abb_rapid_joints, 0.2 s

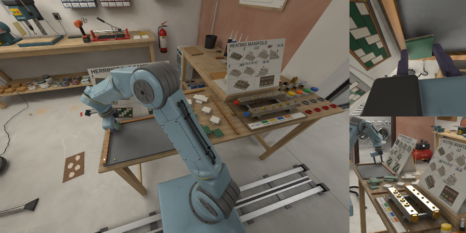R joints -31 35 19 88 -40 64 132, 494 377 49, 17 -1 -99, -99 0 -17, 48. Torso joints 406. Base. Head -15 47. Camera 17 165 533, 66 -17 -73, -25 -97 0
MoveAbsJ [-31.1,34.6,19.2,88.1,-40.1,63.8,131.9], vmax, fine, tool0;
g_MoveTo 47.7;
Set_torso [405.9];
Set_base [0.0,0.0,0.0];
Set_head [-14.6,47.2];

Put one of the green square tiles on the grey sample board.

MoveAbsJ [-31.1,34.9,19.0,88.4,-40.0,63.1,132.3], vmax, fine, tool0;
g_MoveTo 38.0;
Set_base [0.0,-0.1,0.0];
